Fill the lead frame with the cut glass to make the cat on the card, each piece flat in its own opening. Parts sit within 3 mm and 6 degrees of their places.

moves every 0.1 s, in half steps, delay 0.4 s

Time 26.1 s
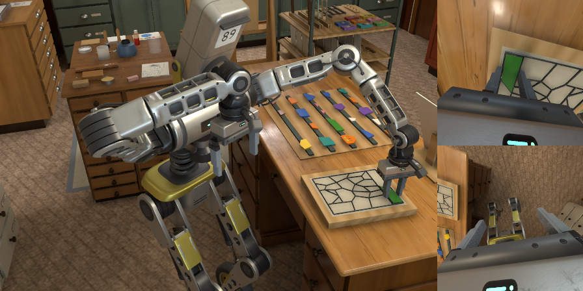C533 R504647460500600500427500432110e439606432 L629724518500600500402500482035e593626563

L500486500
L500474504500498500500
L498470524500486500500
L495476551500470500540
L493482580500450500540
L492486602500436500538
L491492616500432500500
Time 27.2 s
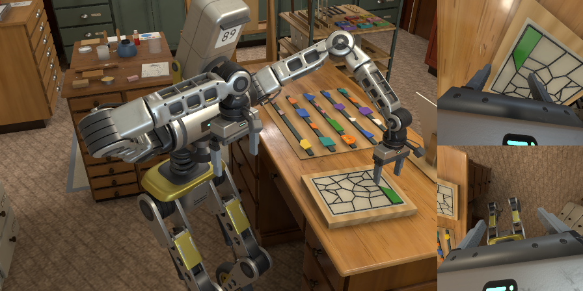C533 R504647460500600500427500432110e439606432 L627717537500600500417500444078e588617581

L509500631502430499500
L515500630502430499500
L520500630503430501500
L530500628503430501500
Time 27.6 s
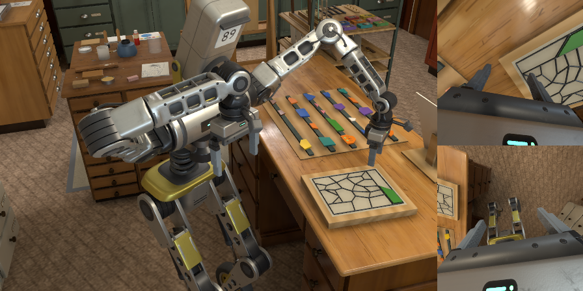C533 R504647460500600500427500432110e439606432 L626717565500600499457499410078e581614597

L539504623502434499500
L539508611502444499500
L533510597502456499500
L524510569500470500500
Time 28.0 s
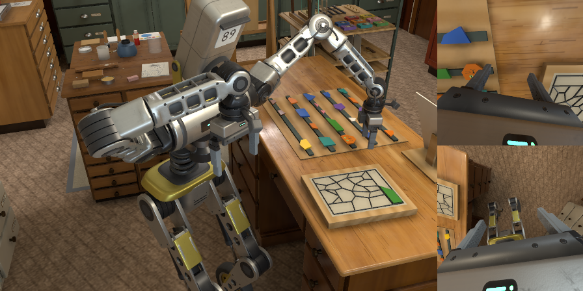C533 R504647460500600500427500432110e439606432 L630717593500600499508499400078e577615606

L514510545501484502500
L508506521
L504502507502500499500
hold
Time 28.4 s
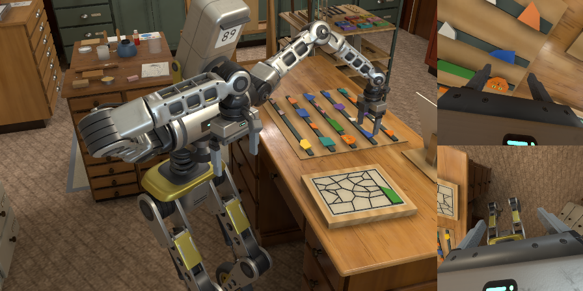C533 R505647460500600500427500432110e439606432 L637719616500600500546499411078e578623610

L500498500
hold
hold
hold
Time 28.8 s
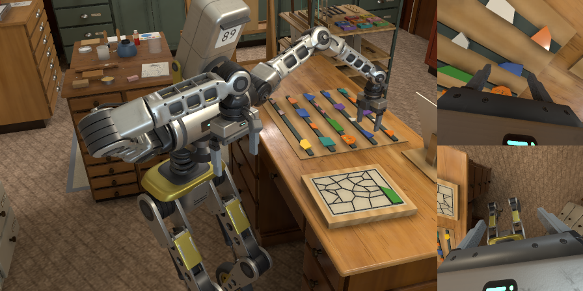C533 R504647460500600500427500432110e439606432 L638720620500600500550500413078e579626611

L498518497500496500500
L495534496500492500500
L496538498
L499532498500498500500
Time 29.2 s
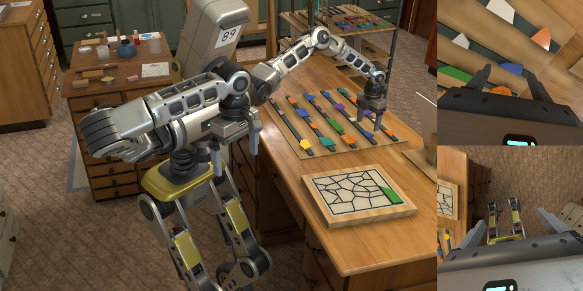C533 R504647460500600500427500432110e439606432 L638720620500600500550500413078e578625611

L500518500
L500506500
hold
L500500500500500500480
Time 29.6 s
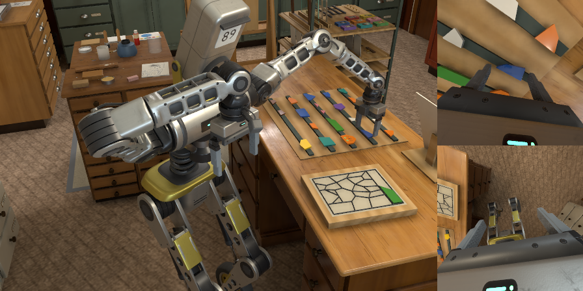C533 R504647460500600500427500432110e439606432 L638727619500600500553500415078e580630611

hold
hold
hold
hold
